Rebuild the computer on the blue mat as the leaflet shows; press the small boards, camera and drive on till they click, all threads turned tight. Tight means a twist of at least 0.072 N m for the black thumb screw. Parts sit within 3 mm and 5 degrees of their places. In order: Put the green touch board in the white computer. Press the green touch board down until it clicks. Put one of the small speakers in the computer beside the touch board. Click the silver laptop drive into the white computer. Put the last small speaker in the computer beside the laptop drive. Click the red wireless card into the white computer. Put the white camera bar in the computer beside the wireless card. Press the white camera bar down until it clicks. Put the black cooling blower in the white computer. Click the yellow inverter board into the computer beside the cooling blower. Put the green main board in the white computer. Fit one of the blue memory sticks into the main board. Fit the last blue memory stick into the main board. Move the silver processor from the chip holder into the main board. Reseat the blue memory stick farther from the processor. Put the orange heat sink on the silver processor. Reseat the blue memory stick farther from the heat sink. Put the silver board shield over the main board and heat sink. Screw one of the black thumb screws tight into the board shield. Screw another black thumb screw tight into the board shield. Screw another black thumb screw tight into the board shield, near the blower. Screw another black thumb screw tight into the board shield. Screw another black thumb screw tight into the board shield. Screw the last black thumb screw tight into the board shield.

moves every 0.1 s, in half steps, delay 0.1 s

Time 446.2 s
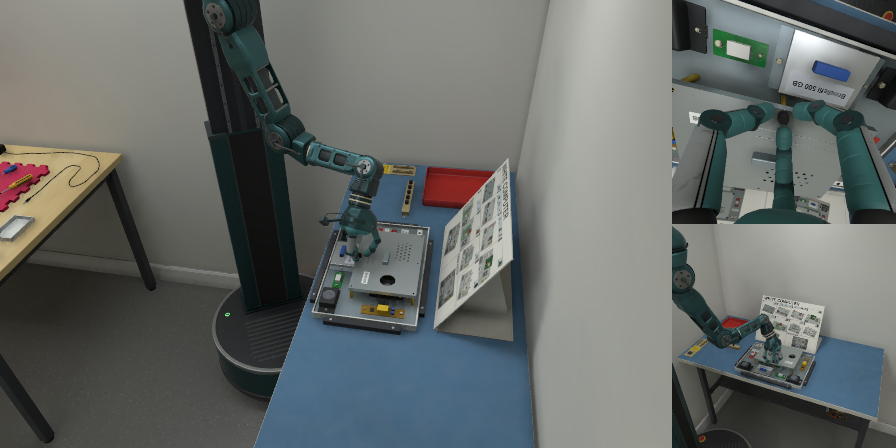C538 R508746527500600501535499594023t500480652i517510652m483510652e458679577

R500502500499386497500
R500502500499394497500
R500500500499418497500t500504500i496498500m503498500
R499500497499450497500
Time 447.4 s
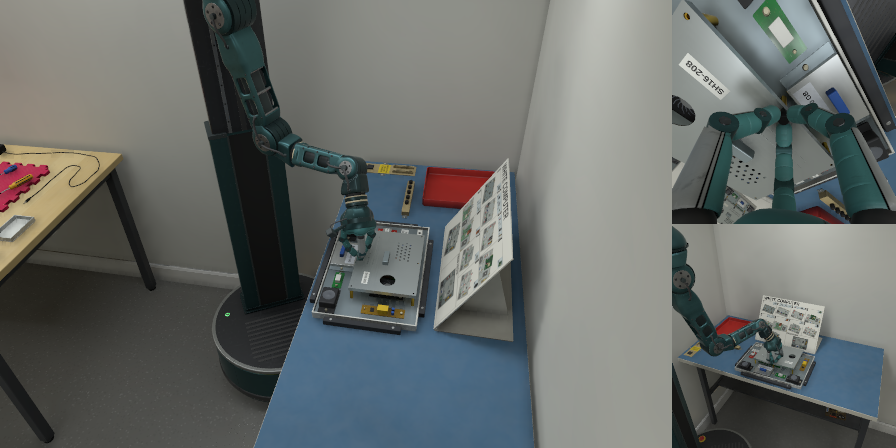C538 R508746527501600501495500600009t500487651i510506652m489506651e452681580

R502500501501624503500t500517490i478487484m520488485
R504500501502624501500t500515491
R503500499500622500500t500510494i486492491m514492491
R503498499500622500500t500503499i496498499m503498499
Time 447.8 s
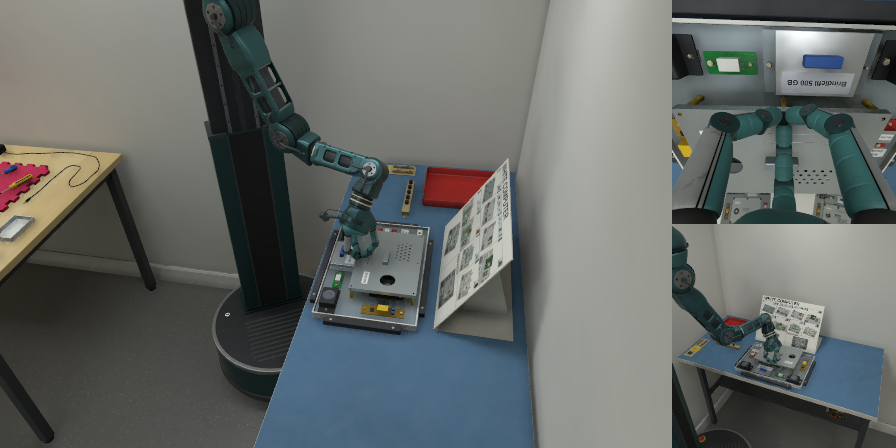C538 R508746527500600500573500568007t500489651i509505651m489506651e465675572

R503498499502594501500t500499500i501500500m499500500
R501500498502508501500t500499500i501501500m499501500
R501500498503426499500t500498500i502501500m498501500
R500500500501384498500t500498500i502501500m498501500
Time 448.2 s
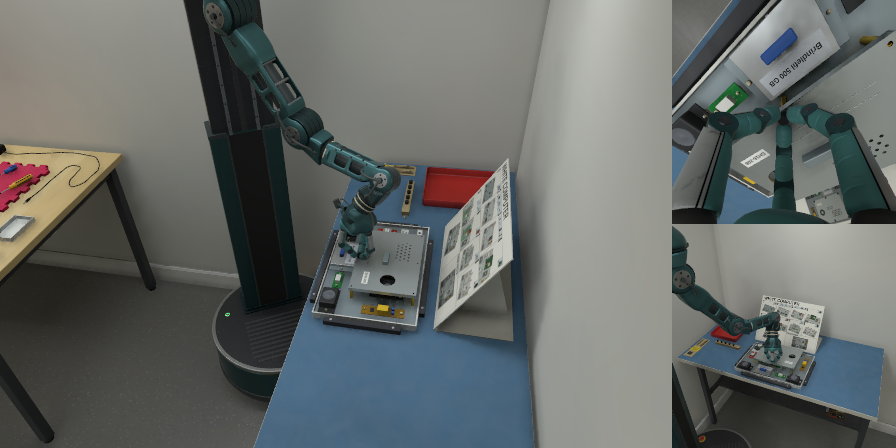C538 R508746527500600500598500520011t500486652i511506652m488507651e473669566

R499500502501376498500t500497500i503502500m497502500
R499500502498376499500m499501500
R500500500498378499500t500498500i504502500m498501500
R500502500498378499500t500498501m498501501
